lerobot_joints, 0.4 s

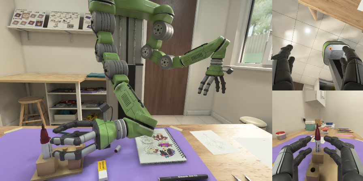R joints -5 16 34 16 54 115 -13, 547 -404 85, 2 -100 0, -100 -2 0, 32, tips 18 -24 147, 18 24 146, -18 24 147, -18 -25 146. L joints 25 -36 91 60 66 -155 131, 399 349 133, 0 0 -100, 0 -100 0, 126, tips 18 74 147, 18 -74 147, -18 -74 147, -18 74 147. Torso joints 642. Base. Camera 914 -351 301, -89 39 -23, 40 92 3
{"right_j1.pos": -5.4, "right_j2.pos": 16.1, "right_j3.pos": 33.8, "right_j4.pos": 15.9, "right_j5.pos": 53.8, "right_j6.pos": 114.7, "right_j7.pos": -13.3, "right_grip.pos": 25, "right_thumb_x.pos": 18.4, "right_thumb_y.pos": -24.0, "right_thumb_z.pos": 147.0, "right_index_x.pos": 18.4, "right_index_y.pos": 24.1, "right_index_z.pos": 146.4, "right_middle_x.pos": -18.4, "right_middle_y.pos": 24.5, "right_middle_z.pos": 146.8, "right_ring_x.pos": -18.4, "right_ring_y.pos": -24.7, "right_ring_z.pos": 146.3, "left_j1.pos": 25.5, "left_j2.pos": -35.9, "left_j3.pos": 91.1, "left_j4.pos": 60.5, "left_j5.pos": 66.4, "left_j6.pos": -155.5, "left_j7.pos": 130.9, "left_grip.pos": 100, "left_thumb_x.pos": 18.4, "left_thumb_y.pos": 74.0, "left_thumb_z.pos": 146.6, "left_index_x.pos": 18.4, "left_index_y.pos": -74.1, "left_index_z.pos": 146.5, "left_middle_x.pos": -18.4, "left_middle_y.pos": -74.1, "left_middle_z.pos": 146.5, "left_ring_x.pos": -18.4, "left_ring_y.pos": 74.1, "left_ring_z.pos": 146.5, "t1.pos": 641.5, "forward.pos": 0.0, "left.pos": 0.0, "turn_left.pos": 0.0}

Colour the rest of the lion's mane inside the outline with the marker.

{"right_j1.pos": -3.6, "right_j2.pos": 17.6, "right_j3.pos": 31.3, "right_j4.pos": 15.8, "right_j5.pos": 54.5, "right_j6.pos": 112.2, "right_j7.pos": -10.9, "right_grip.pos": 25, "right_thumb_x.pos": 18.4, "right_thumb_y.pos": -23.7, "right_thumb_z.pos": 147.0, "right_index_x.pos": 18.4, "right_index_y.pos": 24.0, "right_index_z.pos": 147.2, "right_middle_x.pos": -18.4, "right_middle_y.pos": 24.6, "right_middle_z.pos": 146.8, "right_ring_x.pos": -18.4, "right_ring_y.pos": -24.8, "right_ring_z.pos": 146.3, "left_j1.pos": 25.4, "left_j2.pos": -35.9, "left_j3.pos": 91.1, "left_j4.pos": 60.5, "left_j5.pos": 66.4, "left_j6.pos": -155.5, "left_j7.pos": 130.9, "left_grip.pos": 100, "left_thumb_x.pos": 18.4, "left_thumb_y.pos": 74.0, "left_thumb_z.pos": 146.6, "left_index_x.pos": 18.4, "left_index_y.pos": -74.1, "left_index_z.pos": 146.5, "left_middle_x.pos": -18.4, "left_middle_y.pos": -74.1, "left_middle_z.pos": 146.5, "left_ring_x.pos": -18.4, "left_ring_y.pos": 74.1, "left_ring_z.pos": 146.5, "t1.pos": 641.5, "forward.pos": 0.1, "left.pos": 0.1, "turn_left.pos": 0.0}
